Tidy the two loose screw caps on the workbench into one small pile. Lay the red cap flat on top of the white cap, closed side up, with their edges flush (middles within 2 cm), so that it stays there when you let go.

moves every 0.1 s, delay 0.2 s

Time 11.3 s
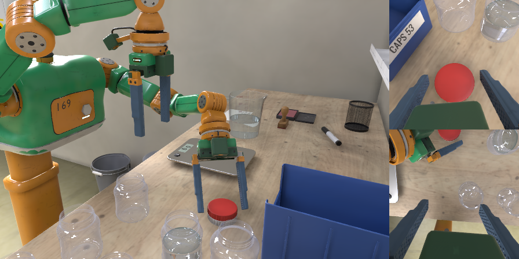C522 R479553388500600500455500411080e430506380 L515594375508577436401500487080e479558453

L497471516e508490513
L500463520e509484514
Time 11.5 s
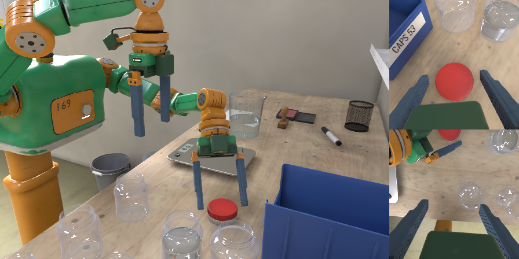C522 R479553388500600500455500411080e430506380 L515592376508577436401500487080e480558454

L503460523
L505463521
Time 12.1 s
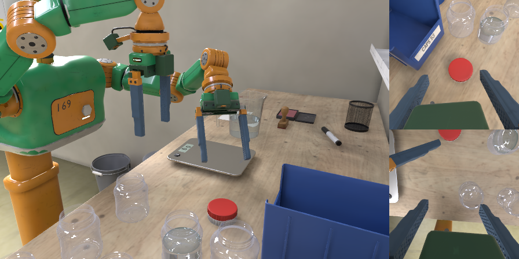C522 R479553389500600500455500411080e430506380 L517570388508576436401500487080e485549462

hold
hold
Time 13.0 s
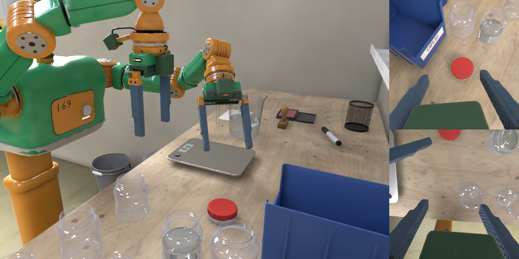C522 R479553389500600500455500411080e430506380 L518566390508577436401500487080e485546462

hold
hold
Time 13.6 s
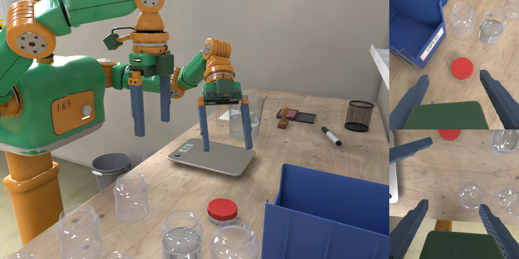C522 R479553389500600500455500411080e430506380 L518566390508577436401500487080e485546462

hold
hold
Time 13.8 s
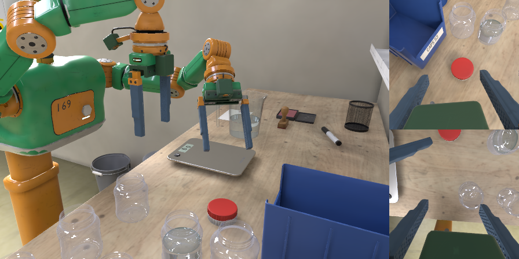C522 R479553388500600500455500411080e430506380 L518566390508577436401500487080e485546462

done
